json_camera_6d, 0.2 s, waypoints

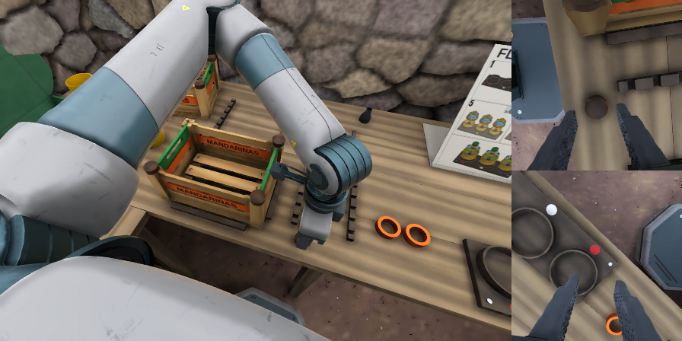R 535 160 306, 0 59 81, -96 23 -17, 46. L 115 146 521, 0 59 80, 31 -76 56, 52. Base. Head 24 53. Camera 559, 0 -59 -80
{"right": {"position": [0.535, 0.160, 0.306], "rotation": [0.287, 0.771, -0.568, -0.958, 0.232, -0.168], "gripper": 0.046}, "left": {"position": [0.115, 0.146, 0.521], "rotation": [-0.950, -0.251, 0.185, 0.312, -0.764, 0.565], "gripper": 0.052}, "base": [0.000, 0.000, 0.000], "head": [0.412, 0.932]}

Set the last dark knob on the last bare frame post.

{"right": {"position": [0.535, 0.160, 0.306], "rotation": [0.286, 0.771, -0.569, -0.958, 0.232, -0.168], "gripper": 0.046}, "left": {"position": [0.115, 0.160, 0.539], "rotation": [-0.950, -0.251, 0.185, 0.312, -0.764, 0.565], "gripper": 0.052}, "base": [0.000, 0.000, 0.000], "head": [0.412, 0.932]}
